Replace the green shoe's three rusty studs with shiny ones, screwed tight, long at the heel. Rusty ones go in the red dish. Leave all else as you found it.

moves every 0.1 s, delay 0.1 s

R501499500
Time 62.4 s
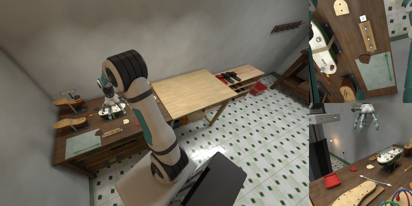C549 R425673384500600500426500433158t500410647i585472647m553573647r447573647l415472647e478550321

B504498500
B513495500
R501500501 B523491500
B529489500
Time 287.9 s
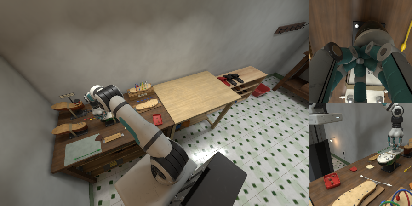C549 R384713394500600500560500580008t500488646i511496646m507510646r492509647l488496646e448595337

R502501500500552500500
R501501500500552500500i487505492m493490493
R501501500500551500500
R501501500500551500500
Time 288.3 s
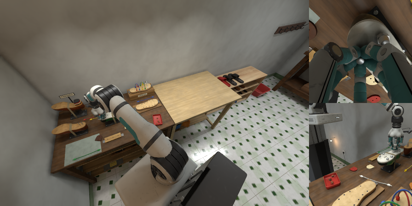C549 R384713394500600500599500514008t500488646i511496646m507510646r492510647l488496646e448595337

R501501500500552500500
R501501500500547501500
R501501500500528501500
hold
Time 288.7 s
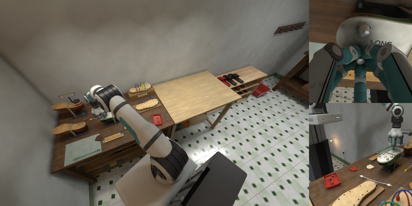C549 R384713394500600500589500454008t500488646i511496646m507510646r493510647l488496646e449595337

hold
Ri488504493m494490494l510504494
R501500500500500500500t500505498i494502497m497495497r504494496l505502497
Rt500499500i500501500m499500500r500500501l500499500
R501499500i501500500m500501500r500501500l499500500
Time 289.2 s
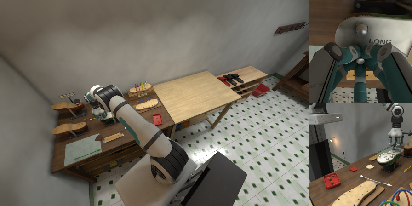C549 R384713394500600500588500453009t500488647i512496647m507511646r492511647l488496646e449595337

R501499500500496500500
R501499500500478500500t500499499i501499499m501500499r500500499l499500499
R502499500500459500500t500498499i501499499m501501499r499501499
R502499500500451500500t500497500i503499500m502502499r498502499l497499500
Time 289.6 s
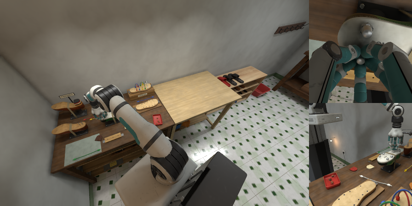C549 R384713394500600500599500484012t500486646i513496646m508512646r491512647l486496645e449595337

R502499500500449501500
R501498500500449501500m501501501r499502500
R501498500500449500500
R501499499500449500500t500499500
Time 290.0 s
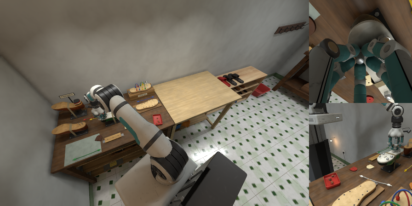C549 R384712394500600500581500558017t500484646i515495646m509514646r489514647l484495646e449594337

R502500499500450500500l500500501
R502499500500450500500m501500500
R502498500500449500500r501500500
R501499500500449500500i501500500
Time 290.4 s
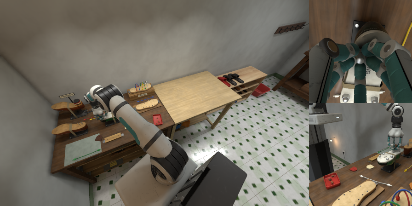C549 R384712393500600500517500599018t500483646i515495646m510513647r490514647l484495647e449594337

R501499500500449500500
R501499500500450500500
R502499500500450500500
R502499500500449500500
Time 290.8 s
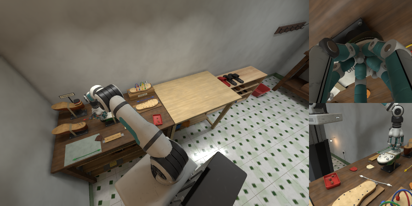C549 R384713394500600500443500582018t500483646i516495646m510514647r490514647l484495647e449594337

R502499500500449500500
R501499500500450500500
R501499500500450500500
R501499499500449500500
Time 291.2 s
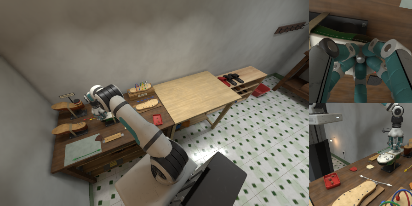C549 R384713394500600500402500519018t500483646i516495646m510514647r490514647l484495647e449595337

R502499499500449500500
R502498500500449500500
R501498500500449500500
R501499500500450500500
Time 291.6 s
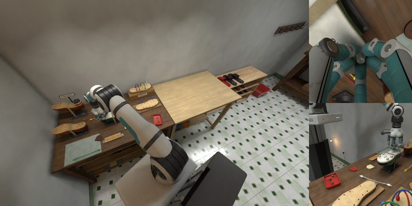C549 R384712394500600500417500444018t500483646i516495646m510514647r490514647l484495647e449594337

R502500500500450500500
R502499500500449500500
R502498499500449500500
R501498499500449501500
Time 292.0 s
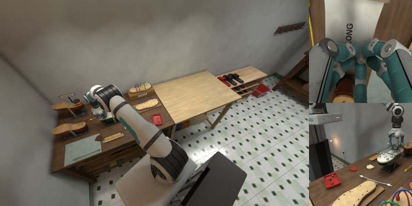C549 R384712393500600500480500402018t500483646i516495646m510514647r490514647l484495647e449594337

R501499500500450501500
R502499500500450500500
R502499500500454500500t500501500i498500500m498498500r501498500l502500500
R501500500500473500500t500504500i495501500m497496500r503496500l505501500
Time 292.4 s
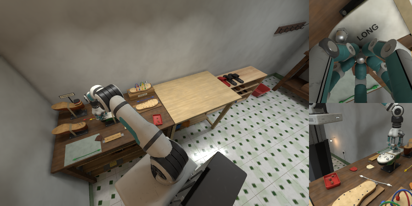C549 R384712393500600500552500415017t500484646i516495646m510513647r490514647l484495647e449594337

R501501500m497496500r503496500
Rt500504501i495502500m496496500r503495500l505502500
R502500500500506500500t500504500i499500499m499500499r500500499l501500499
R502501500500524500500t500502499i495502497m496495497r503495497l505502497
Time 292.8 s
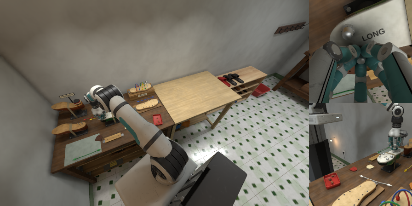C549 R384713394500600500555500417011t500487647i513496647m508511648r492511648l487496648e449595337

R501502500500542500500t500505496i490503494m493491493r506491493l510503493
R502501500500551500500t500508494i486505492m490487491r509486491l515505491
R502500500500552500500l514504492
R501500500500552500500r508488492
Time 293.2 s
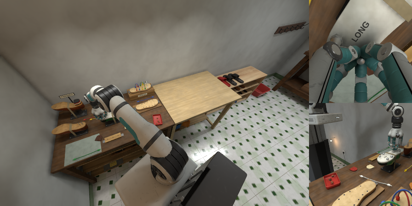C549 R384713394500600500489500401008t500488646i512496646m508510647r493510646l489496646e449595337

R501500500500552500500
R501500500501552500500l512504493
R501500500501552500500
R501500500500552500500
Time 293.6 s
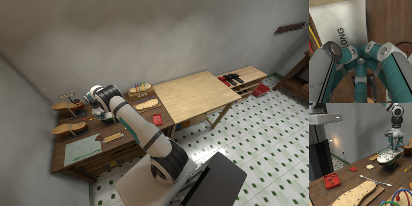C549 R384713394500600500422500437008t500488646i512495646m508509647r494510646l489496646e449595337

R501500500500551501500
R501500500500551501500
R501500500500552500500
R501500500500552500500
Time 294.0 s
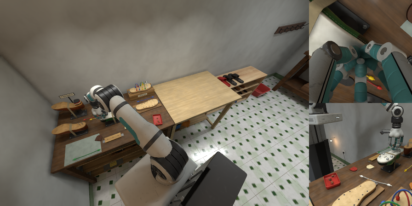C549 R384713394500600500400500510008t500488646i512495646m508509647r494510646l489496646e449595337

R501500500500551500500i487507492m490490492r506489493
R501500500500551501500
R501500500500552501500
R501500500499552500500
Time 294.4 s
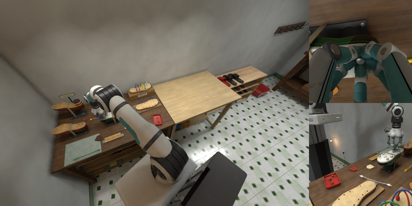C549 R384713394500600500436500577008t500488646i511495646m508509647r493510646l489496646e449595337

R501500500500551500500
R501500500500551501500
R501500500500551501500
R501500500500551500500
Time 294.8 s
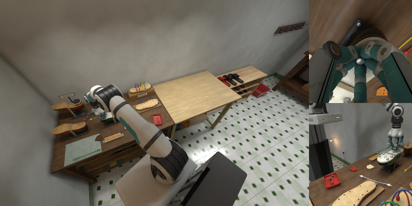C549 R384713394500600500508500600008t500488646i511496646m507509647r493510646l489496646e449595337

R501500500500552500500
R501500500500552501500
R501500500500551501500
R501500500500551500500
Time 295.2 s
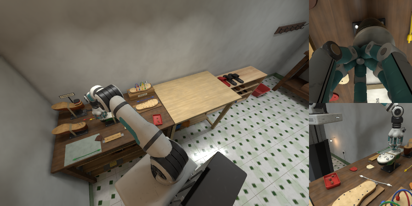C549 R384713394500600500576500565008t500488646i511496646m507510647r493510646l489496646e449595337

R501500500500551500500
R501500500500551500500
R501500500500552500500
R501500500501552500500
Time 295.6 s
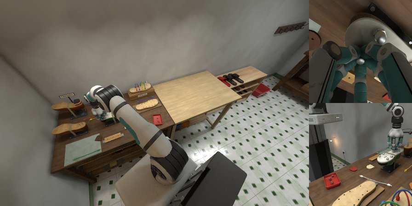C549 R384713394500600499600500493008t500488646i511496646m507510647r493510646l489496646e449595337

R501500500501545501500
R501500500500525501500
R501500500500508500500
hold
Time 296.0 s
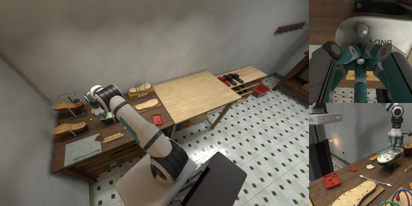C549 R384713394500600500588500453008t500488646i511496646m507510647r493510646l489496646e449595337

hold
R501499500t500506497i492504495m494493495r505493496l508502496
R501498500t500501499i498501499m499498499r501498499l502501499
R501498500500499500500t500499500i501500500m500501500r499500500l499500500
R501497500500495500500r499500500
R502498500500478501500t500499500i501500500m500500499r499500500l499500500
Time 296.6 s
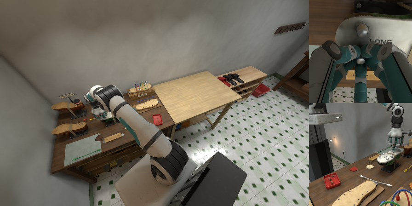C549 R384713393500600500590500456011t500487646i513496647m508512647r492511647l487496647e449595337

R502498500500460501500m501500499r500501499
R501498500500451500500t500498500i502499500m502501500r499502499l498499500
R501499500501449500500m501501500
R502500500500449500500t500499500
